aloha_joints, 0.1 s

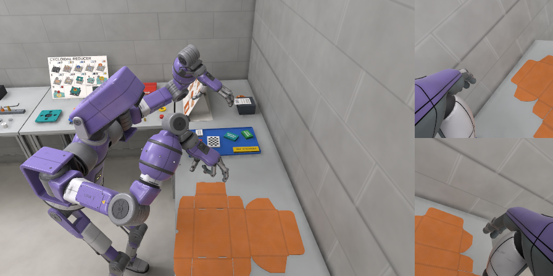R joints 118 13 -51 92 52 -115 57, 548 -14 393, 0 0 -100, 100 0 0, 96, tips 15 -12 123, 24 105 124, 6 106 125, -10 40 69. L joints 119 62 -36 104 79 -115 33, 452 327 452, 0 0 -100, -100 0 0, 96, tips 15 36 106, 21 -129 107, 4 -131 108, -13 -131 105. Torso joints 418. Base. Camera 756 -667 1093, -24 74 -62, 95 31 0
[2.084, 1.081, -0.629, 1.824, 1.386, -2.009, 0.572, 1.00, 0.015, 0.036, 0.106, 0.021, -0.129, 0.107, 0.004, -0.131, 0.108, -0.013, -0.131, 0.105, 2.061, 0.233, -0.886, 1.603, 0.908, -2.009, 0.999, 1.00, 0.015, -0.012, 0.123, 0.024, 0.105, 0.124, 0.006, 0.106, 0.125, -0.010, 0.040, 0.069, 0.418, 0.000, 0.000, 0.000]

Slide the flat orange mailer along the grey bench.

[2.055, 1.104, -0.637, 1.832, 1.404, -1.966, 0.540, 1.00, 0.015, 0.037, 0.106, 0.021, -0.129, 0.107, 0.004, -0.130, 0.109, -0.013, -0.131, 0.105, 2.046, 0.257, -0.899, 1.613, 0.917, -1.984, 0.991, 1.00, 0.015, -0.012, 0.123, 0.024, 0.106, 0.124, 0.005, 0.106, 0.125, -0.010, 0.040, 0.067, 0.419, 0.000, 0.000, 0.000]
